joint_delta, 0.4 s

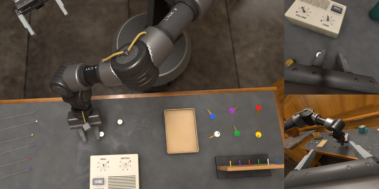R joints 47 31 -25 125 -61 -3 -96, 491 -45 271, 25 95 -19, 96 -26 -7, 110. L joints 95 8 -125 71 -75 -18 27, 672 257 31, 38 47 -80, 77 -64 0, 40. Torso joints 672. Camera 604 451 966, -19 -17 -97, -67 74 0

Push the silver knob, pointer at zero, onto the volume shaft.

R501501501500500500501500 L554529488611484517565501
